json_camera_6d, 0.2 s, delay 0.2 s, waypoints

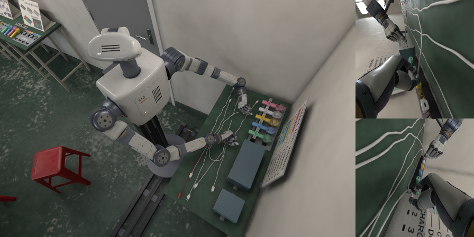R 378 157 1208, 79 56 24, 47 -81 35, 4, tips 15 33 124, 16 59 125, 7 45 63, -10 43 56, -22 42 51. L 513 -41 1306, 73 67 13, 59 -71 39, 2, tips 15 -35 124, 17 -58 125, 7 -45 63, -10 -43 56, -22 -42 51. Base. Camera 1214, -11 -50 -86
{"right": {"position": [0.378, 0.157, 1.208], "rotation": [-0.388, 0.165, 0.907, 0.468, -0.812, 0.348], "gripper": 0.004, "thumb": [0.015, 0.033, 0.124], "index": [0.016, 0.059, 0.125], "middle": [0.007, 0.045, 0.063], "ring": [-0.010, 0.043, 0.056], "little": [-0.022, 0.042, 0.051]}, "left": {"position": [0.513, -0.041, 1.306], "rotation": [-0.356, 0.206, 0.912, 0.587, -0.710, 0.390], "gripper": 0.002, "thumb": [0.015, -0.035, 0.124], "index": [0.017, -0.058, 0.125], "middle": [0.007, -0.045, 0.063], "ring": [-0.010, -0.043, 0.056], "little": [-0.022, -0.042, 0.051]}, "base": [0.000, 0.000, 0.000]}

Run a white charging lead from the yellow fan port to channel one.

{"right": {"position": [0.382, 0.158, 1.206], "rotation": [-0.388, 0.165, 0.907, 0.468, -0.812, 0.348], "gripper": 0.000, "thumb": [0.017, 0.045, 0.120], "index": [0.018, 0.047, 0.121], "middle": [0.006, 0.045, 0.063], "ring": [-0.010, 0.043, 0.056], "little": [-0.022, 0.042, 0.051]}, "left": {"position": [0.516, -0.039, 1.304], "rotation": [-0.394, 0.246, 0.885, 0.562, -0.698, 0.444], "gripper": 0.000, "thumb": [0.018, -0.046, 0.121], "index": [0.018, -0.048, 0.122], "middle": [0.007, -0.045, 0.063], "ring": [-0.010, -0.044, 0.055], "little": [-0.021, -0.041, 0.051]}, "base": [0.000, 0.000, 0.000]}
